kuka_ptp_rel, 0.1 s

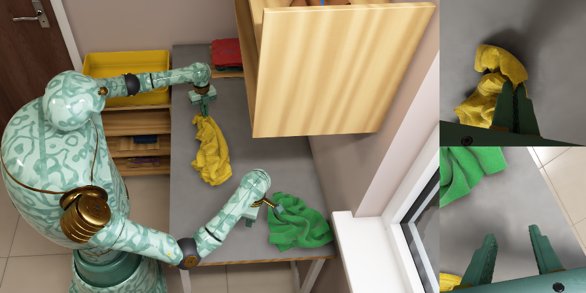R joints 52 18 -27 84 141 165 -14, 535 -218 949, -1 0 -100, -55 -83 0, 40. L joints 46 38 -29 67 95 -112 -41, 534 372 856, 2 -20 -98, 99 10 0, 3. Torso joints 357. Base. Camera 239 -844 2193, 18 60 -78, 96 -29 0

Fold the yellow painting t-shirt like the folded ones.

L: PTP_REL {A1 0.98, A2 -0.15, A3 -0.04, A4 -2.49, A5 -1.11, A6 0.37, A7 -2.88}
L: GRIP(0.0)
